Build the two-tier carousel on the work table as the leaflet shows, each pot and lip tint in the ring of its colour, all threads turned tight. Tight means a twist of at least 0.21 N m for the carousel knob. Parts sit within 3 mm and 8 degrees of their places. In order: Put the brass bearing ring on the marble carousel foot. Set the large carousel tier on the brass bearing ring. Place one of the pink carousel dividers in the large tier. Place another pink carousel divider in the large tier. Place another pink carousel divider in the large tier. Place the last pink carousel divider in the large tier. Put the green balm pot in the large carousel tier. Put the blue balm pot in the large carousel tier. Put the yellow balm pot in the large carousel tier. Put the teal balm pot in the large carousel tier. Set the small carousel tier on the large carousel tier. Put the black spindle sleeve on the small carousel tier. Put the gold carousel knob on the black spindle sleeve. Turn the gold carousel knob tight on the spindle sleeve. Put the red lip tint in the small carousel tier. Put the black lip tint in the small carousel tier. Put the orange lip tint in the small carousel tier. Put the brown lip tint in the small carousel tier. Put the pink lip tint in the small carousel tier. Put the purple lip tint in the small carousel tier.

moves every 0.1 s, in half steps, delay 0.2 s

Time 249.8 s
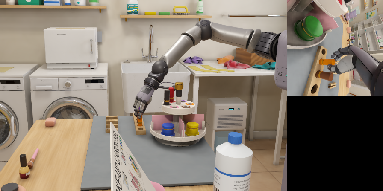C515 R497604560472595513458500409021t513524604i520558605m505557605r492534555e568523614

Ri500496500m500496500
Rt500502500i500496500
Rt500503500i500496500m500496500
Rt500498500i500495500m500501500
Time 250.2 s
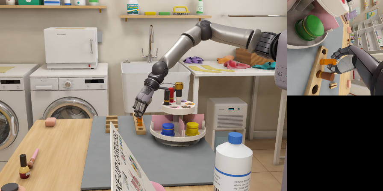C515 R497604560472595513458500409017t513525604i520554605m505554605r492534556e568523614

Rt500501500i500499500m500499500
Rt500506498i499498499m500498499r500500498
Rt501511497m500496498
Rt501506498i500499499m500498499r500500497
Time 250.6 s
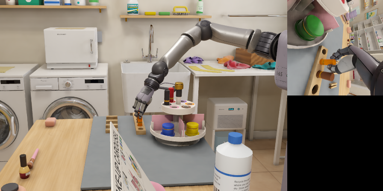C515 R497604560472595513458500409017t513524604i520552606m505553605r492534556e568523614

R502490498t501506499i500498499m500497499
R502480498i500496499r500500498
R502466498r500500498
R506454499t500507498m499496499r500500498
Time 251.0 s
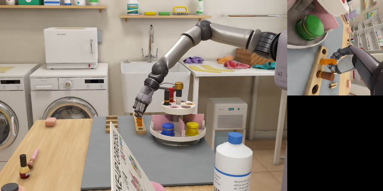C515 R497604560472595513458500409015t513526604i520553605m506553605r492534553e568523615

R517444504500498500500t500508498i499496499r500500498e520478527
R532436510500496500500r500500498e530474542
R555426514500494500500m500495498r500500498
R573418518500492500500t501508498r500501498
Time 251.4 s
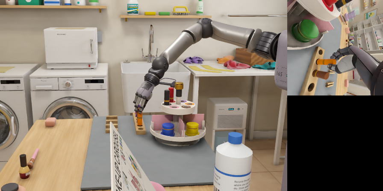C515 R499596560472595513458500409014t513526604i520552605m505553605r492534550e570519618

R589412514500490500500t501509498i499495499
R596410507500488500500t501510497m500495498r500501499
R600412494500486500500r500501499
R601414484500486500500e561496558
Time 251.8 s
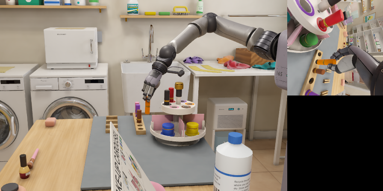C515 R509584563471595511462499408014t513526604i520552605m505553605r492535548e580513628

R601416472500484498500r500501499
R599418460500484498500
R595424444500484498500
R589434429500484500500
